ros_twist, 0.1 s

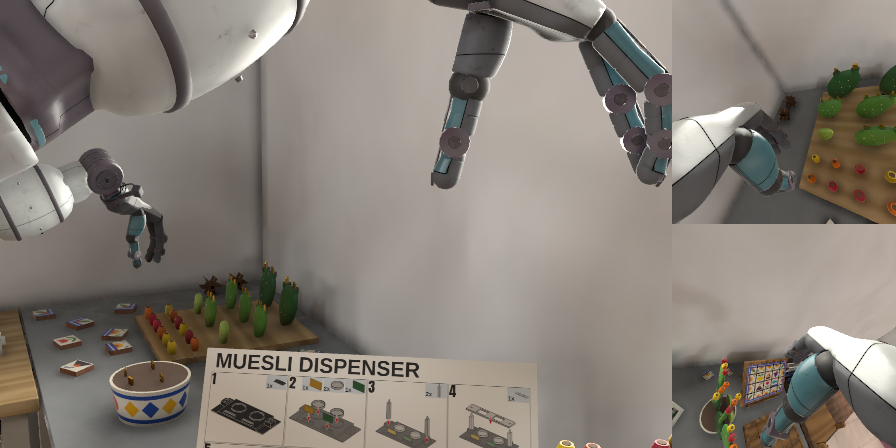R 697 -651 560, 8 -6 -99, 80 -59 10, 119, tips 21 -14 152, 30 130 154, 6 130 155. L 544 691 169, 0 0 -100, -69 -72 0, 37, tips 22 -29 153, 33 -86 155, 9 -87 154. Camera 363 -1115 629, 34 92 -21, 94 -35 1

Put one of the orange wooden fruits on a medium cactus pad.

right_twist: {linear: {x: 0.000, y: 0.000, z: 0.000}, angular: {x: 0.00, y: 0.00, z: 0.00}}
right_gripper: {position: 0.119}
right_thumb: {thumb_x: 0.000, thumb_y: 0.000, thumb_z: 0.000}
right_index: {index_x: 0.000, index_y: 0.000, index_z: 0.000}
right_middle: {middle_x: 0.000, middle_y: 0.000, middle_z: 0.000}
left_twist: {linear: {x: 0.000, y: 0.000, z: 0.000}, angular: {x: 0.00, y: 0.00, z: 0.00}}
left_gripper: {position: 0.031}
left_thumb: {thumb_x: 0.000, thumb_y: -0.020, thumb_z: 0.000}
left_index: {index_x: 0.000, index_y: 0.012, index_z: 0.000}
left_middle: {middle_x: 0.000, middle_y: 0.015, middle_z: 0.000}
